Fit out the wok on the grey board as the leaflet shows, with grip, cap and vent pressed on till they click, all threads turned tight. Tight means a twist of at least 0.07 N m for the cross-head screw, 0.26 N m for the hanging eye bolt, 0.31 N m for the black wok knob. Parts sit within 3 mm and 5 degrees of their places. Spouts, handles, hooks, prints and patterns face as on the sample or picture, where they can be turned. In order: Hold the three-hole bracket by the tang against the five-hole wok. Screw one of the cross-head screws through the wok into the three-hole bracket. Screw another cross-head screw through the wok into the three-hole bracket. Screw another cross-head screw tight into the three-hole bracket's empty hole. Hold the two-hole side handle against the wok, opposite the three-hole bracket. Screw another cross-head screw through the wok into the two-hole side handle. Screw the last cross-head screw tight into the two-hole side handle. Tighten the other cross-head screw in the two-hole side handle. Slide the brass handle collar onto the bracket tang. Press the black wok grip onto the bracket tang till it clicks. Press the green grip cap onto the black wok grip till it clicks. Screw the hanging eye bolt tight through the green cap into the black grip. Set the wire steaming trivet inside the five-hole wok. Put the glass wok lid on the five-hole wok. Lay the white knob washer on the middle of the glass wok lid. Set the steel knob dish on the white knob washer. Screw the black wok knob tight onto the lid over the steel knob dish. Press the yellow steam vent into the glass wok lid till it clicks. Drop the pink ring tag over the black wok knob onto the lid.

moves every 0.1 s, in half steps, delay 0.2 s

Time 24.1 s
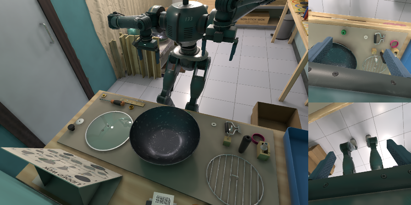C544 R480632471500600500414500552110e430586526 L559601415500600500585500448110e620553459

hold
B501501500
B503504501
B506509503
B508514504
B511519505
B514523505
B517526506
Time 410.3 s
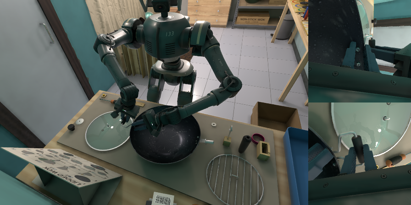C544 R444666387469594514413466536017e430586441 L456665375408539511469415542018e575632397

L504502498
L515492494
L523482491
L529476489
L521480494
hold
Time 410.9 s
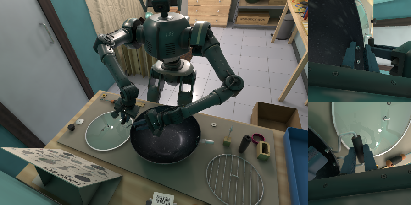C544 R445665387469594514413466536017e430586442 L459663374408539511469415542018e577631397

hold
hold
R502502498498500496517 L500500498500500500525
hold
L500500500
R498500500
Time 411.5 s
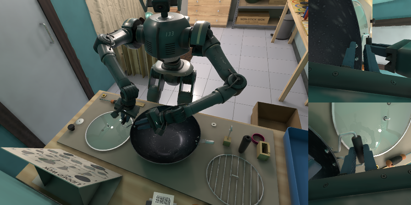C544 R445665387469594514413466536021e430586442 L461661374409539511469415542018e580630397

hold
hold
hold
hold
hold
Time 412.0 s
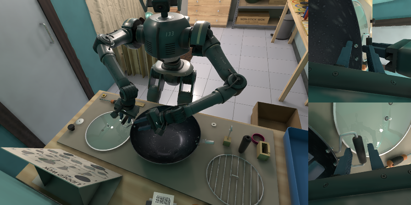C544 R445666387471595514413468536034e429586442 L461661374409539511469415542036e580630397

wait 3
R502494500 L499498506492502497500
R504482498 L496494514476508495500
R504468504 L491490525457516491500
R498456516498500498500 L488486537441526485500
R481458540496500496500 L485484545432532482500
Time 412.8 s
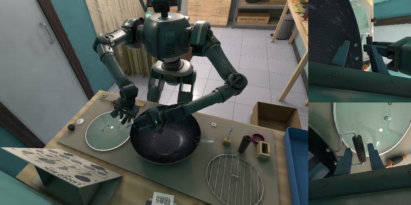C544 R445664387471595514413468536034e429585442 L461660375410541510469419549043e580628397

R460472568497500492500 L484484547428536479500
R443484588497500490500 L484486547428538479500
R439488593495500489500e406460582 L484488547428540477500
R439488593495500489500e413466588 L484492548428540477500
R441488592497500490500 L484492548430542476500
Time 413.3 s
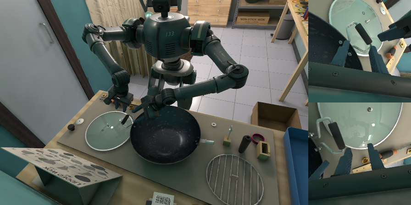C544 R438655400476596511411473537034e414575453 L457657386420560504481468593043e575612392

R439488591497502490500 L482494548433544474500
R439488591495502489500e416516611 L482496546435546472500
R437488593497500490500e421528622 L484502548439550471500
R439490593497500490500e430542629 L484504550444552465500
R439488591497500490500e444552632 L486508551448556462500
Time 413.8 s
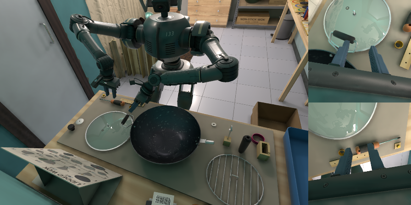C544 R422652424485599506409484538034e391571480 L452655400434574489520531593043e561600389

R439488591495500489500e457558640 L486510551452558460500
R441490592497500492500e472570636 L486514549454558460500
R441490590497500492500 L486518547455558458500
R446490578497500492500 L487524545457558457500
R459492562499500494500 L487526543459560457500e407470552
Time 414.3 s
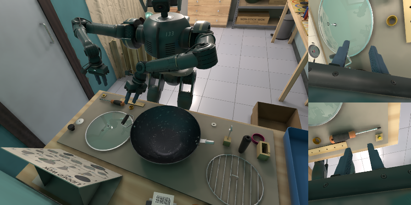C544 R406649449495600502408495538034e377585516 L448658413453586479572551546043e538585394

R473496539500500496500 L489532541463562455500
R488498517 L489536541469562452500
L492544537477556455500
L495554530482544462500e444538532
L496556520489530475500e465562510
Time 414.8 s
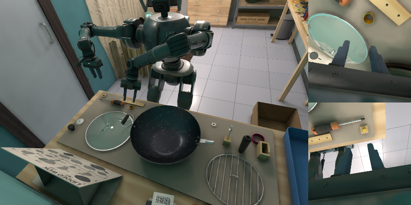C544 R397647463500600500408500538034e379598535 L445666425474591466596521482043e514579407

L497546510e487566492
L500528502e501544488
hold
L500502500
hold
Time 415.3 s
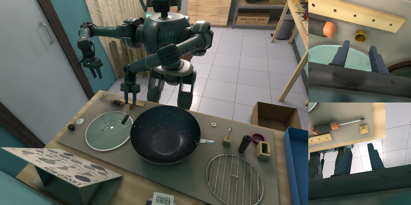C544 R397647462500600500408500538034e379598535 L444678429484591463591500460043e506592410

hold
L500504500
L500510502
L500516502500502500500e498518498
L500518502e500522496
L500518502e500528496
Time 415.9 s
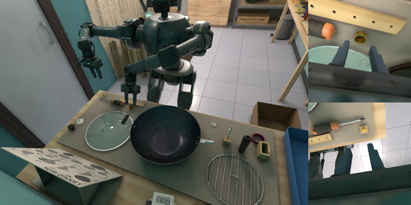C544 R397647462500600500408500539034e379598535 L444679430484591463592500460043e506593410

L500518502e500530496
L500516500
L500514500
hold
hold
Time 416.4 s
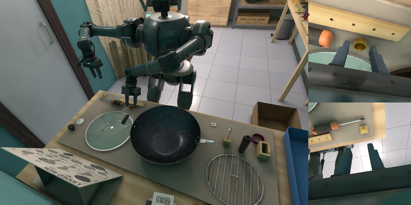C544 R397647462500600500408500539034e379597535 L444684430483591463591500459043e506599409

hold
L500500500500500500497
hold
L500500500500500500497
L500500500500500500497
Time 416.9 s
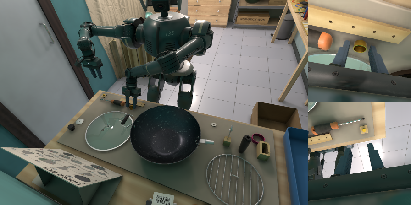C544 R397647462500600500408500539034e379597535 L444685430483591463591500459040e506600409

L500500500500500500497
L500500500500500500497
L500500500500500500497
L500500500500500500497
L500500500500500500497
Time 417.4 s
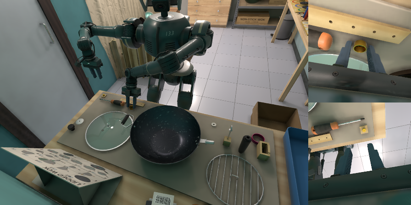C544 R397647462500600500408500539034e379597535 L444685430483591463591500459032e506600409

L500500500500500500497
L500500500500500500497
L500500500500500500497
L500500500500500500497
hold
L500500500500500500497
hold
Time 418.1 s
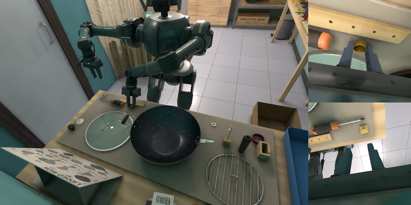C544 R397647462500600500408500539034e379597535 L444685430483591463591500459026e506600409

hold
L500490500
L500478500
L500460500
L502448504
L511448523
L521458547
L524476555
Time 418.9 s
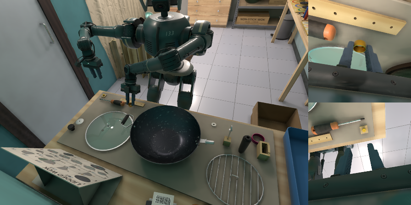C544 R397647462500600500408500539034e379597535 L444677430483591463591500459026e507595408

L521492547
L511500525
hold
hold
hold
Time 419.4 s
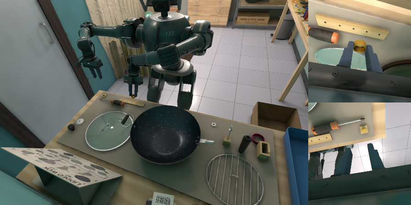C544 R397647462500600500408500539034e379597535 L449671441483591463591500459026e505591411

B500501500
L500500500 B500504500
B500509500
B500514500
B500519500
B500523500
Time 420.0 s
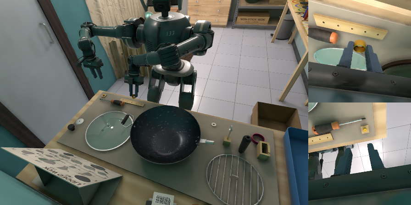C544 R398647462500600500408500539034e380597534 L451671441484591463591500459026e507592410

B499526500
B499529500
B500532500
B500535500
B500537500
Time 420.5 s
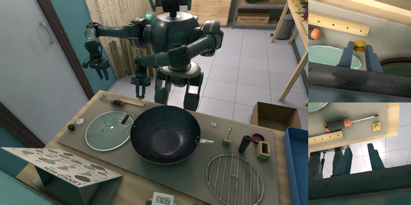C544 R410647457500600500408500539034e392597530 L462671436483591463591500459026e518592405

B499538500
B499538500
B499538500
B500537500
B500536500
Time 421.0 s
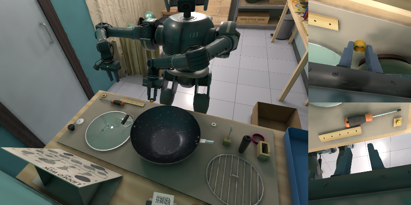C544 R428647449500600500408500539034e410597522 L480671428483591463591500459026e536592397

B500534500
B500532500
B500529500
B499526500
B499522500
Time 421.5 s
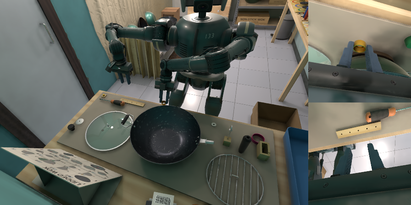C544 R445647441500600500408500539034e427597514 L497671420483591463591500459026e554592390

B500517499
B500513499
B500508500
hold
hold
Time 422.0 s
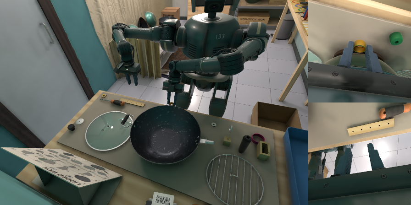C544 R455647437500600500408500539034e437597510 L507671416483591463591500459026e563592385

hold
hold
hold
L507482491507490509500
L515462478516478518500
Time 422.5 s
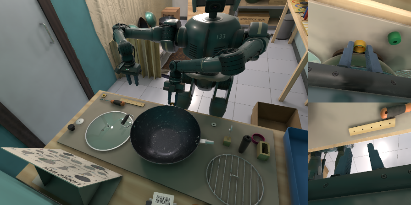C544 R456647437500600500408500539034e438597510 L508671416483591463591500459026e564592385

L523446462527466523500
L530438453537458527500
L535438446541452529500
L539444440543450527500
L542456434545450525500
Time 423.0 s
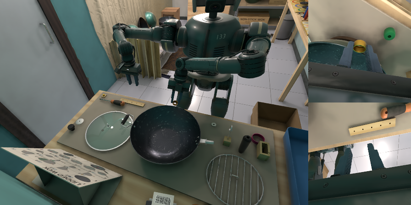C544 R456647437500600500408500539034e438597510 L512661409476594476596521483026e580589374

L545466427547450526500
L550478421548450524500
L550486419548452520500
L552494418552454516500
L554498414555454511500
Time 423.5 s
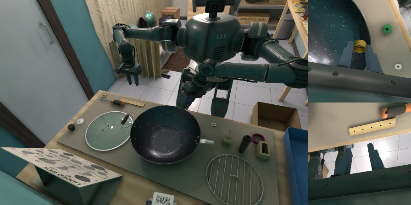C544 R456647437500600500408500539034e438597510 L524649390458591500584538539026e618596364

L556500414558456505500
L554500416560460501500
L554504416561460499500
L554510418561462499500
L552520419561464497500
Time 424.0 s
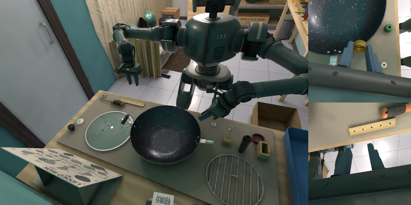C544 R456647437500600500408500539034e438597510 L538648367446580525555511583026e642607368

L549530423561466493500
L542542436553472492500
L532550451541480493500
L519546472523488495500
L507534489e492508499
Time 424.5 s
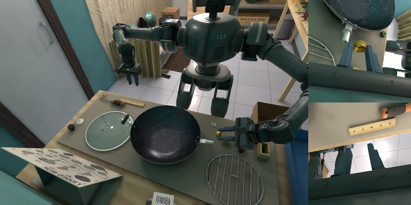C544 R456647437500600500408500539034e438597510 L552654346437562546526461588026e644615370

L502518498
L500506500
hold
hold
L494498497
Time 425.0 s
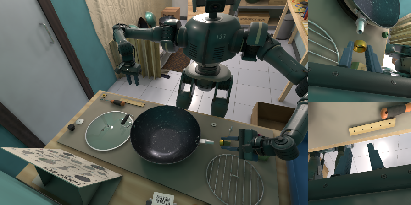C544 R456647437500600500408500539034e438597510 L554662343436559549521452585026e641618369

L489494495500502500500
L483494494
L483496494500502500500
L484498498
L486500502
L487504505
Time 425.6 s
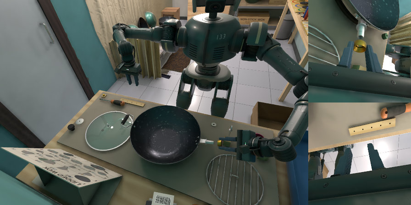C544 R456647437500600500408500539034e438597510 L551661341436559550522451585026e638618368

L489504505
L489504505
L487504507
L489504505
L494502503
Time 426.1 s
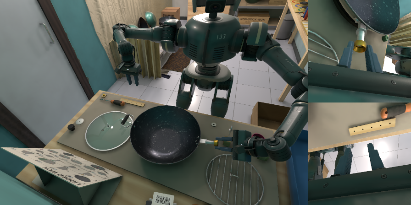C544 R456647437500600500408500539034e438597510 L548662342436559550522452585026e636618368

hold
L498500500
hold
L500500500
hold
L498502502
L494502503
L492502503
